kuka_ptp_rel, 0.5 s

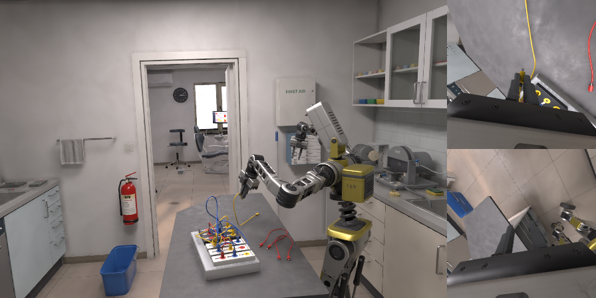R joints 120 52 -86 108 -76 102 -58, 419 -221 289, 24 0 -97, -88 -42 -22, 32. L joints 118 97 -95 125 87 -89 -77, 368 411 194, 44 3 -90, -87 25 -42, 9. Torso joints 473. Base. Camera -643 1641 679, 67 -73 -15, -74 -67 -4

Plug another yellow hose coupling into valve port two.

L: PTP_REL {A1 -0.95, A2 9.75, A3 -4.46, A4 0.95, A5 -22.81, A6 -1.82, A7 -28.26}
L: GRIP(0.2)
